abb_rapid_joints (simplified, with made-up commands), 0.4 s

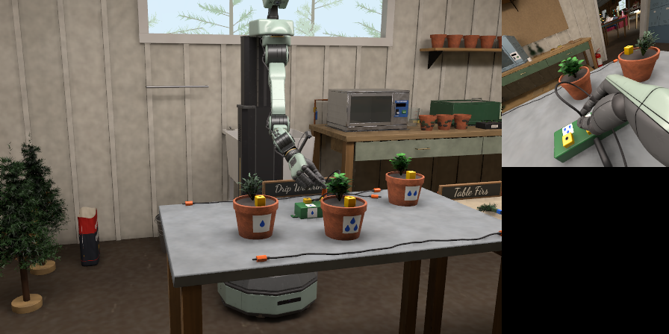R joints 21 30 62 33 -40 28, 842 -147 112, 54 59 -61, 72 -70 -4, 0, tips 19 43 149, 22 67 151, 8 53 89, -13 48 79. Torso joints 685. Base. Camera 2306 -1011 543, -91 36 -21, 36 93 0
MoveAbsJ [20.6,30.2,61.6,33.4,-39.5,27.6], v10, fine, tool0;
g_MoveTo 0.0;
Set_thumb [19.3,43.1,149.1];
Set_index [21.6,67.2,151.0];
Set_middle [7.9,52.8,89.2];
Set_ring [-13.3,48.1,79.3];
Set_torso [684.8];
Set_base [0.0,0.0,0.0];

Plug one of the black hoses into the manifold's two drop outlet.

MoveAbsJ [20.9,31.1,56.4,36.7,-36.2,23.3], v60, fine, tool0;
Set_thumb [21.1,60.7,144.3];
Set_index [24.9,48.6,145.7];
Set_middle [7.9,52.8,85.7];
Set_ring [-13.2,48.6,75.8];
